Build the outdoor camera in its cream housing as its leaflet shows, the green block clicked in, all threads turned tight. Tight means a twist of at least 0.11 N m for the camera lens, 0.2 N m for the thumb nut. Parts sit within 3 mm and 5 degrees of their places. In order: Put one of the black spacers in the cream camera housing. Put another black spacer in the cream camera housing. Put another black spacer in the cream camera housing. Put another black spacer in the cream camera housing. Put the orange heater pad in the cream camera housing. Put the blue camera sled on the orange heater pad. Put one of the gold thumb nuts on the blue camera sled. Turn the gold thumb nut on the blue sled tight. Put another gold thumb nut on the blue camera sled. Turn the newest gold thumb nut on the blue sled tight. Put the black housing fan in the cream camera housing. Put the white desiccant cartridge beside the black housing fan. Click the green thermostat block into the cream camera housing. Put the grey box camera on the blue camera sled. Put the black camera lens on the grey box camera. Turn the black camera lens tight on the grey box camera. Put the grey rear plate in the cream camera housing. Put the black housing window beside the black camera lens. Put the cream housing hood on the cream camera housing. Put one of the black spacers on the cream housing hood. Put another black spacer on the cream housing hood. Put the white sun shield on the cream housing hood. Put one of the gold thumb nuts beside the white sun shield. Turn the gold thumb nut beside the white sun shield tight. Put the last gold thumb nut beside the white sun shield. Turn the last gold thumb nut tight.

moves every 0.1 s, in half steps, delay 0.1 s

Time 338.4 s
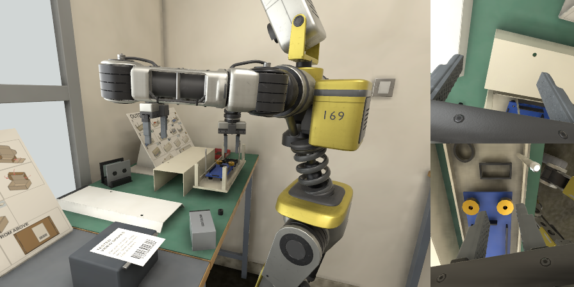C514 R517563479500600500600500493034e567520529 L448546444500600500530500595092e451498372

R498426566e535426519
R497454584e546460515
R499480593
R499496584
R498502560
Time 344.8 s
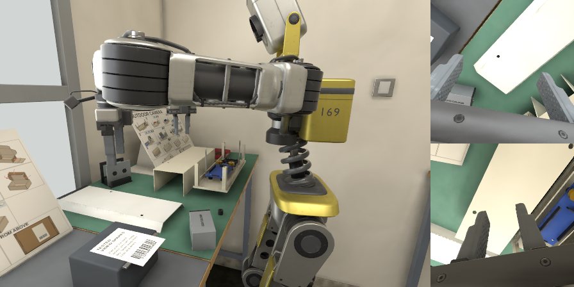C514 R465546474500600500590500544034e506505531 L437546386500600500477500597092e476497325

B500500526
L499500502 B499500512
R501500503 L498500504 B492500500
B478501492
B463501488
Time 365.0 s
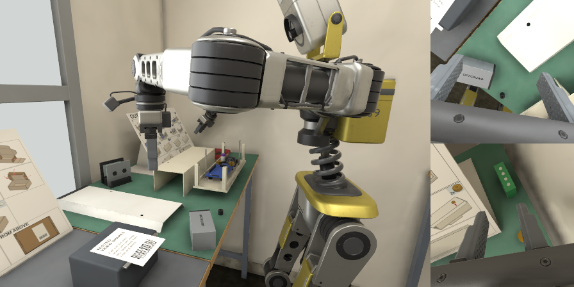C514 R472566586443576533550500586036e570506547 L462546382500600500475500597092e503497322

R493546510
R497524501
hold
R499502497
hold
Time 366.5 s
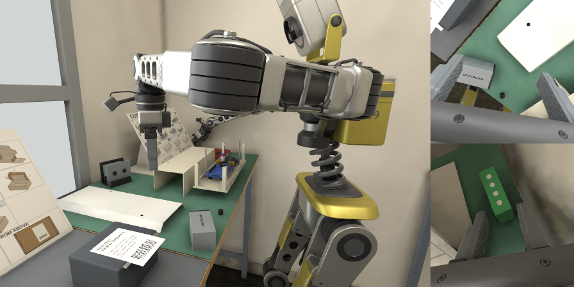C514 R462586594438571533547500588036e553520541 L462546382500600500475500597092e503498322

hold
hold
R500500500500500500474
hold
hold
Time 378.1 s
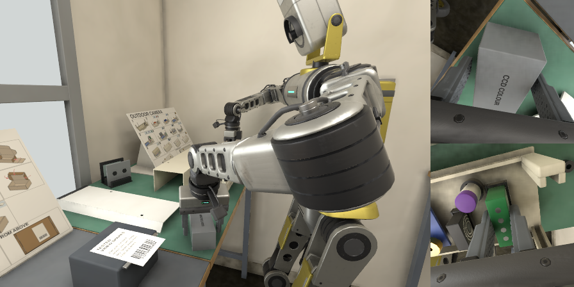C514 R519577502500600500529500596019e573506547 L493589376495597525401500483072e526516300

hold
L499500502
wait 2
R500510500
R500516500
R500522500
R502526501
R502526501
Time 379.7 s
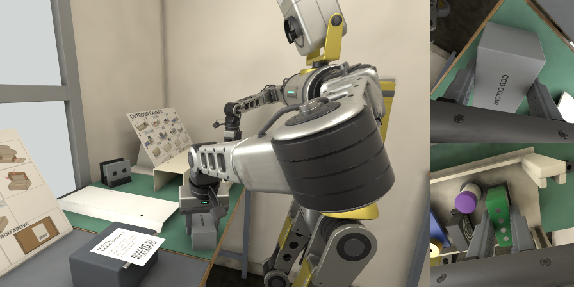C514 R519577502500600500529500596019e573506547 L493589376496597525401500483056e526516300

hold
hold
R500492500500500500510 L500484500
R500488500500500500509 L501466503500504500500
R503478499 L505448513500526500500
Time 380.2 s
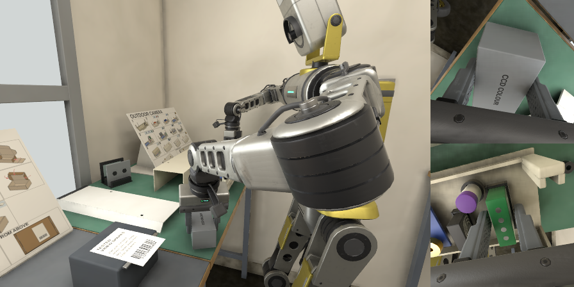C514 R519576502500600500529500596029e573506547 L492587376496597525401500483056e526515300

R502466501 L513436525500550500500e479476508
R498450506 L516424533502568501500e469470517
R495434513 L517420536502574501500
R492416523 L519420536500576500500
R485406535 L519422536500576500500
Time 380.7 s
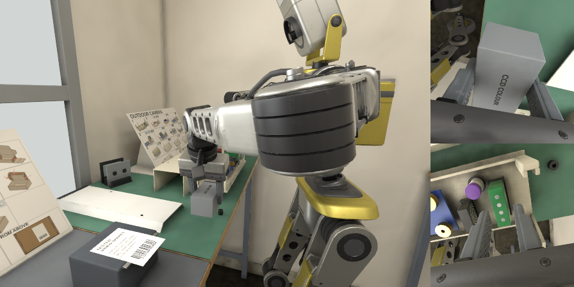C514 R518563504500600500529500596028e575504547 L496569384509597524406500535056e520509303

R478412552 L522428540502578501500
R472430566 L527438544502578501500
R466460579 L531452550500576500500
R464488585 L533464555500576500500
R471502568 L539478562500576500500
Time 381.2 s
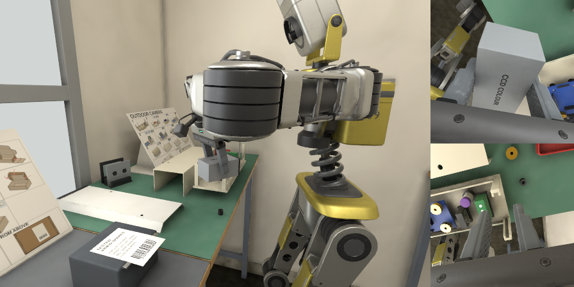C514 R511545520500600500530500596028e577501547 L503552395523597512452500588056e507504316

R481502544 L543488568500576500500e447490595
R491500522 L542496570500576500500e452492601
L538498573502576501500e462496610
L532498577503576499500e469500617
L527498579503576499500e479498620
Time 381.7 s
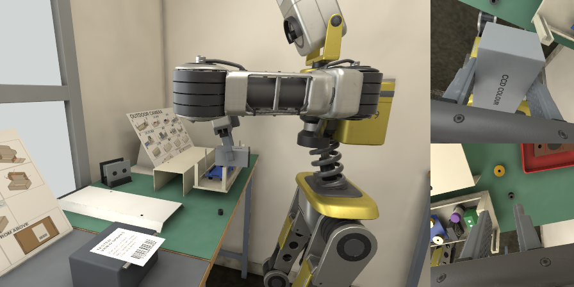C514 R507545528500600500529500596028e576502547 L514550414525597495521500598056e494502342

L520498580502576501500
L515498582502576501500
L509502582500576500500e510470613
L501508579500576500500e519470608
L488516573502578501500
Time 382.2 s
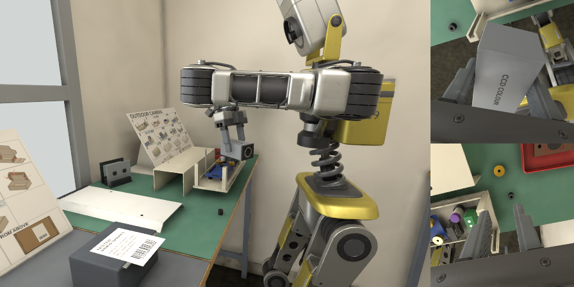C514 R508546528500600500529500596028e576502547 L518551433518596481575500566056e492499373

L478526567502578501500
L463538560502576501500
L454546557502576501500
L451548549502572501500
L457546540502562501500
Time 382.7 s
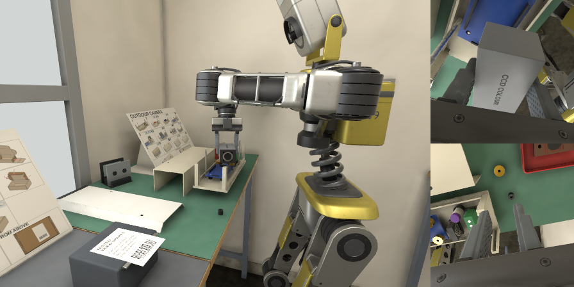C514 R508546528500600500529500596028e576502547 L510560452499597474600500495056e498500394

L471540527502540501500
L486532512502518501500
L495518502
hold
hold
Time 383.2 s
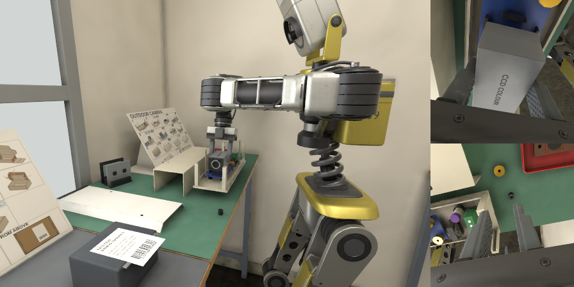C514 R508546528500600500529500596028e576502547 L505568457492597476595500470056e501504399

hold
L504504502498500499500
L505510504498502499500
L504516506498502499500
L501518503
L500518500
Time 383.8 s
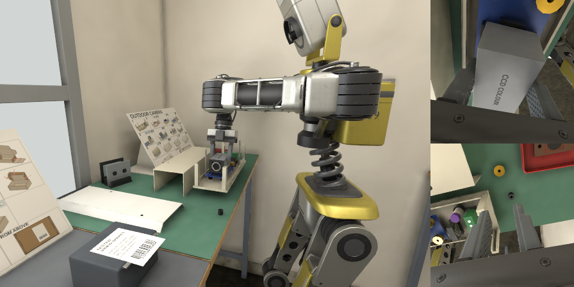C514 R508546528500600500529500596028e576502547 L505571458493597475595499469056e502506400

L502518501
L502510501
hold
hold
L502504501501500498510
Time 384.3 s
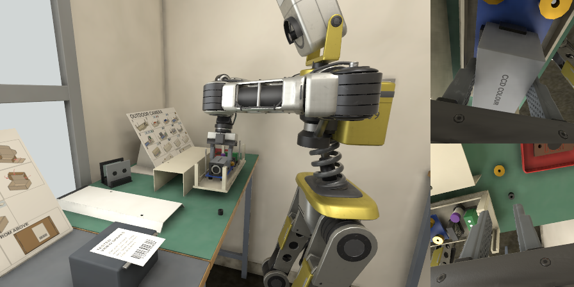C514 R508546528500600500529500596028e576502547 L505574458492596475595500470056e502507401

L500504500501500498508
L501502498
hold
L500496500
L500484500
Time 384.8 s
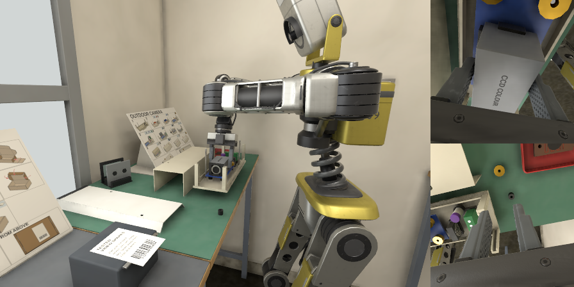C514 R508546528500600500529500596028e576502547 L505574458493597475595499470064e502507400

L500468500
L500452500
L499440502
L500436500
L498434499
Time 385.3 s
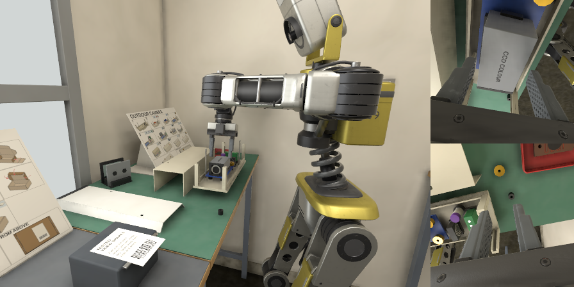C514 R508546528500600500529500596028e576502547 L505563458493597475595500470064e502502400

L500434500
L500434500e505456504
L500434500e508444501
L500434500e511440500
L500436500e514440502
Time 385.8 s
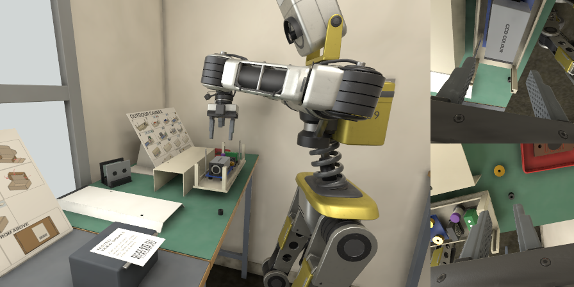C514 R508546528500600500529500596028e576502547 L505545458493597475595500470064e502491399

L500436500e517442501
L499434502e521444502
L499436502e522448500
L500448500e521454502
L500464500e515470500
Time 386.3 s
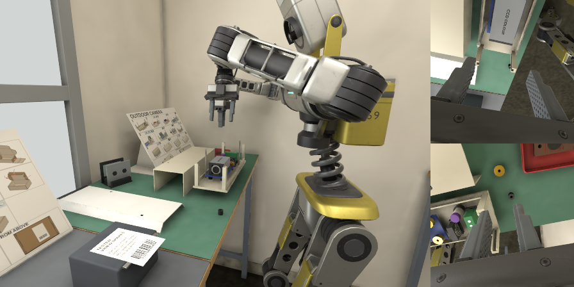C514 R508546528500600500529500596028e576502547 L505529458493597475595499470064e507476399

L500482500
L500494500
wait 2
L496500498
L486498492
L464494478502498501500e491490476
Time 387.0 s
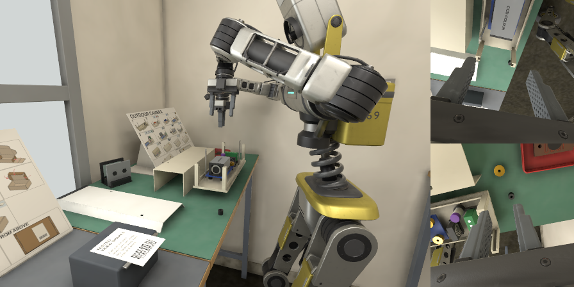C514 R508546528500600500529500596028e576502547 L505524458493597475595499470064e509472399

L440490461504494500500e483482458
L421484445507492499500e478478439
L406482430510490498500e479474426
L398480413510488498500e482474414
L397478400512488497500e486476405
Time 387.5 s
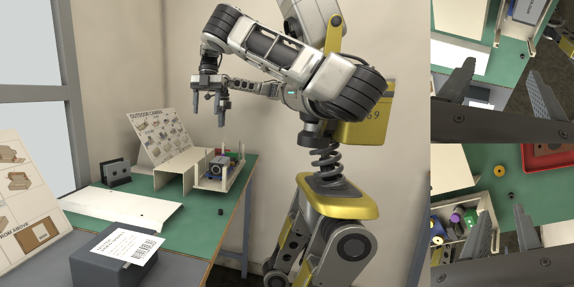C514 R508546528500600500529500596028e576502547 L488521446495598479597500475064e504467386

L402480389514488497500e491478398
L411482384516488498500e498482397
L426486388516488498500e504486404
L441490399514490497500e507490416
L454494413512492498500e510494430
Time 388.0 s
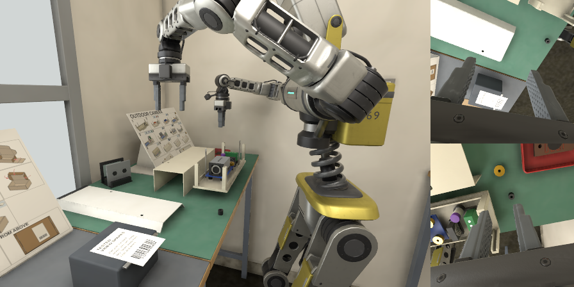C514 R508546528500600500529500596028e576502547 L466517420499600491599500485064e503462360

L469498435509494499500e509498447
L483498458506496501500e508498466
L493498482
hold
hold
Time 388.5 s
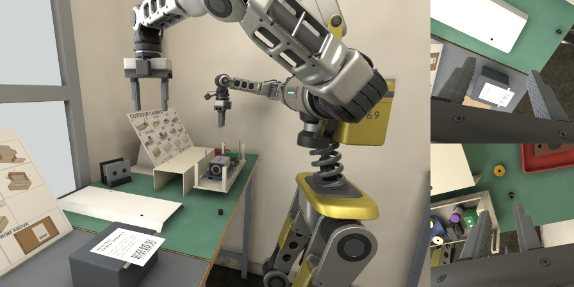C514 R508546528500600500529500596028e576502547 L456516402500600500600500491064e505461348

hold
R496496485 L500512500
R488490467 L500528500
R479482441 L500544500
R471476420 L500552500
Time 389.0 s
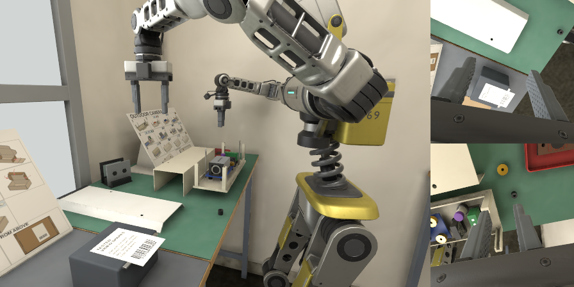C514 R507545525500600500529500596028e574502547 L456518402500600500600500491064e504462348

R467472405 L500546500
R464472400 L500532500
R465470398e399506472 L500516500
R466470396e403486467
R464470396498500499500e405466462
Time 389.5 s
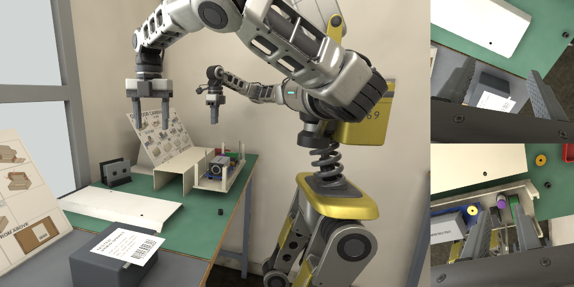C514 R498537501500600501529499596028e552506543 L457528402500600500600500491064e502466347

R465470398e415450455 Le502496501
R467474405e428446454
R471476416e438450452
R477480436e457458462
R485488459e474472474
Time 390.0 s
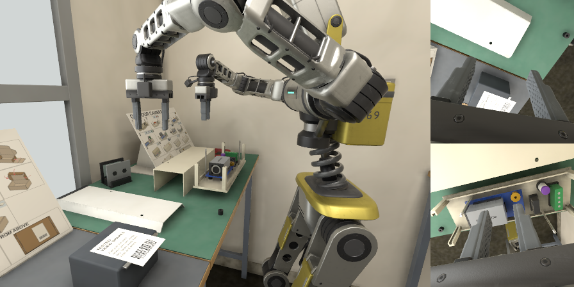C514 R489530475501600500530500596028e530494531 L456528402500600500600500491064e502466347

R494494482
hold
hold
hold
hold
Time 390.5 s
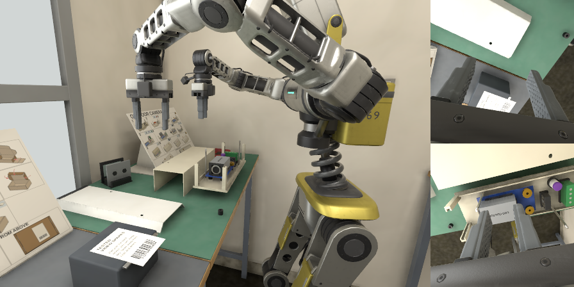C514 R488528470500600500529500596028e527490528 L457528402500600500600500491064e502466347

B500500496
B500500490
B500500482
B500500474
L501500503 B500500466
B500500459
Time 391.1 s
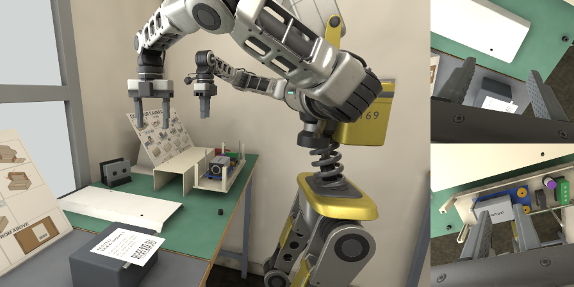C514 R490528474500600500534500594028e532490530 L456528408500600500599500486064e499466351

B500500453
L499500502 B500500447
B500500441
R501500503 B500500435
B500500430
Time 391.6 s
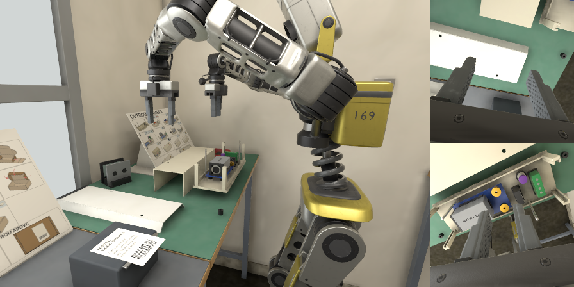C514 R502528490500600500550500586028e554490538 L457528432500600500595500468064e489466367

B500500426
B500500423
B500500420
B500500417
L502500501 B500500415
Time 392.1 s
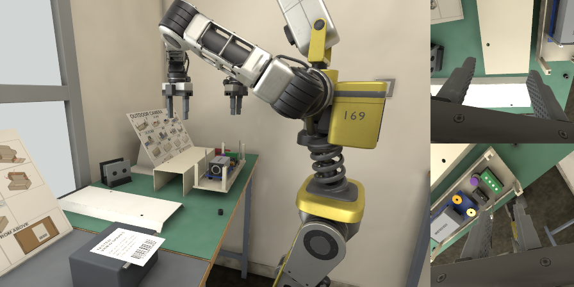C514 R526528510500600500572500569028e589491541 L466528466500600500583500444064e479466395

B500500415
B500500415
B500500415
B500500416
B500500418
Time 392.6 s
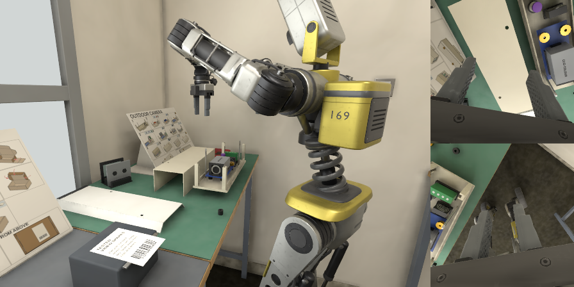C514 R558528523500600500590500543028e627491533 L487528500500600500561500421064e478466429

B500500421
B500500424
B500500428
B500500433
B500500438
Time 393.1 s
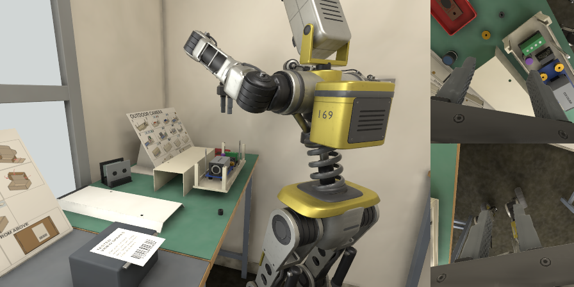C514 R590528525500600500599500516028e659491515 L516528524500600500536500407064e486466458

L498500499 B500500443
B500500449
R498500499 B500500456
B500500463
L498500499 B500500470
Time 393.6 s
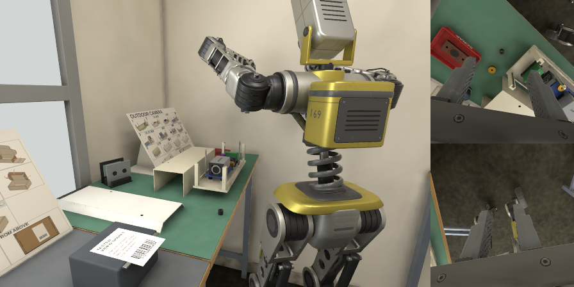C514 R612528522500600500600500495028e677491498 L539528535500600500516500401064e496466477

B500500477
B500500485
R497500501 L497500501 B500500493
hold
hold
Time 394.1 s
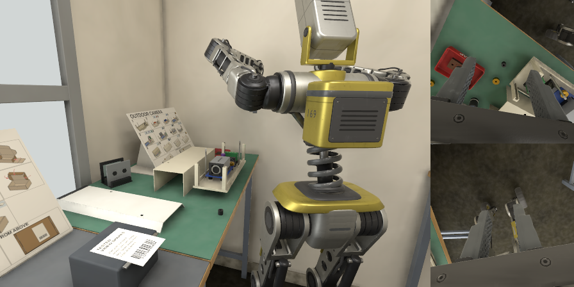C514 R619528519500600500599500488028e683490491 L548528538500600500508500400064e501466483

hold
hold
L487508501
L467516501500498500500
L442530504500496500500
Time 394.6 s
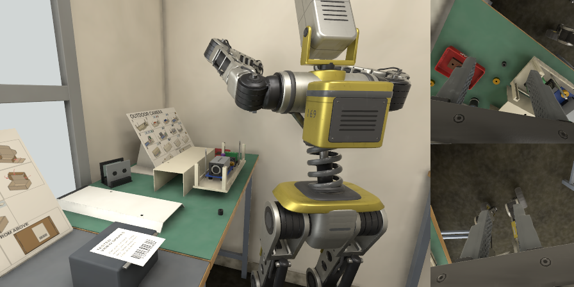C514 R619528520500600500599500488028e683490491 L546529538500600500509500400064e500466483

L421540506500496500500
L409548505500496500500
L402550506500494500488
L400552505500494500500
L400552505500494500500
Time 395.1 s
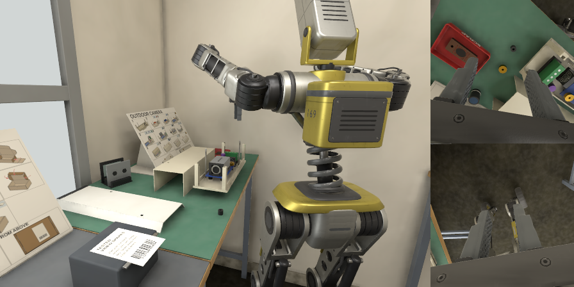C514 R619528520500600500599500488028e683490491 L526539539500600500513500401052e487472479

L400552505500496500500
L399552507500496500500
L399552507500494500500
L400552505499494502500e466548483
L400552505501494503500e470550485
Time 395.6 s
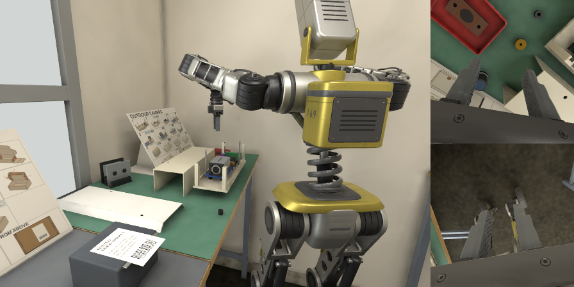C514 R619528520500600500599500488028e683490491 L499553541501600500517500402052e476482474

L400552505502494501500
L406548506500496500500
L420544505500496500500
L451540503
L480534500
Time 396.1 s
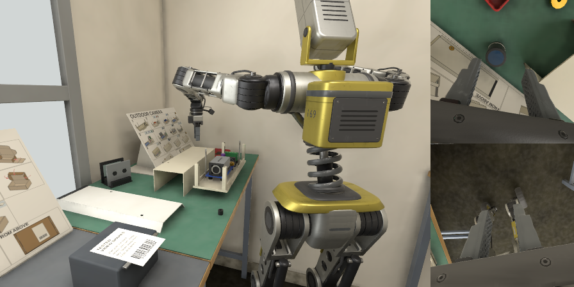C514 R619528520500600500599500488028e683490491 L474567542500600500522499402052e471493472

L497520501
hold
hold
hold
L502512501
L503526503
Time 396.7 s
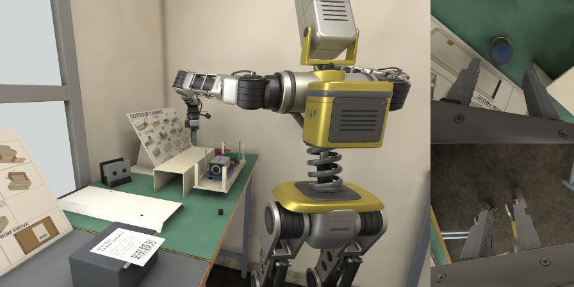C514 R619528520500600500599500488028e683490491 L471571542500600500522500402052e471496473

L505540504
L505548504
L503548503
L501542503
L500534500
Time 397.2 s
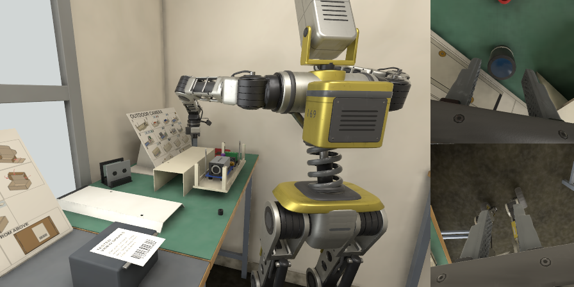C514 R619528520500600500599500488028e683490491 L472581543500600500522500402052e473501475

L500526500
L500514500
hold
hold
L500500500500498500478
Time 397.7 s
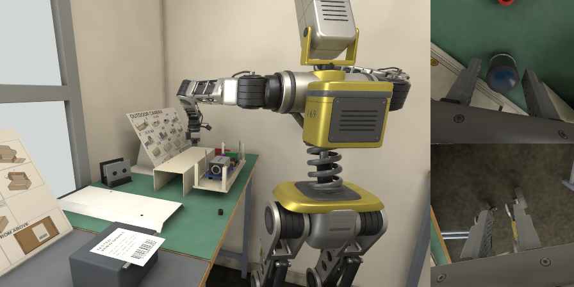C514 R619528520500600500599500488028e683490491 L472587543500600500522500402052e474504476

hold
hold
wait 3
L501488498
L505472498
L522454490
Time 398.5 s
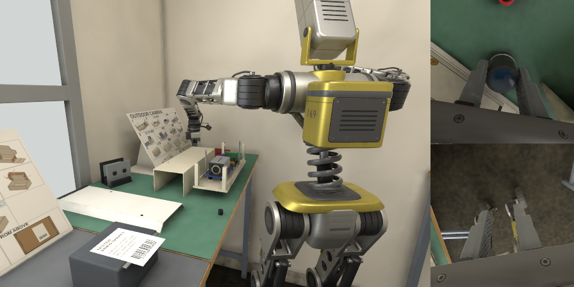C514 R619528520500600500599500488028e683490491 L472587543500600500523500403035e474504476

L544442479
L559434473e483448478
L567430470
L570428469
L568428468
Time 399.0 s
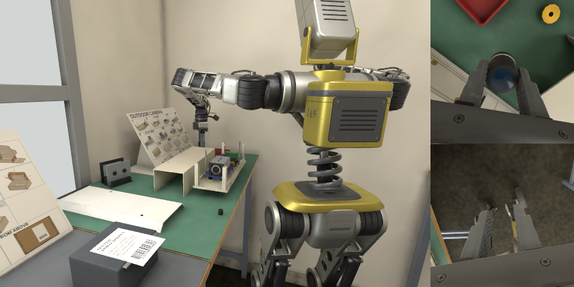C514 R619528520500600500599500488028e683490491 L482573539500600500523500403035e470493471

L570428469
L570430469
L565434471
L554442475
L540458482e511472500
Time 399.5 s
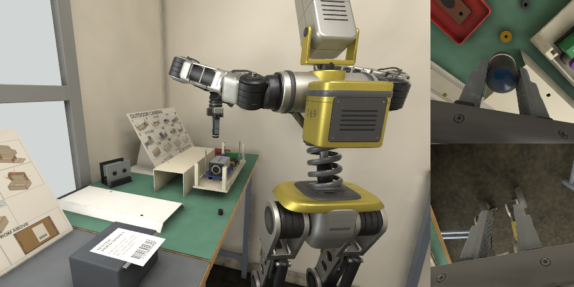C514 R619528520500600500599500488028e683490491 L502553530500600500523500403035e469483467

L526474489e508482501
L513488495e504494502
L503496497500502500500e502498501
hold
hold
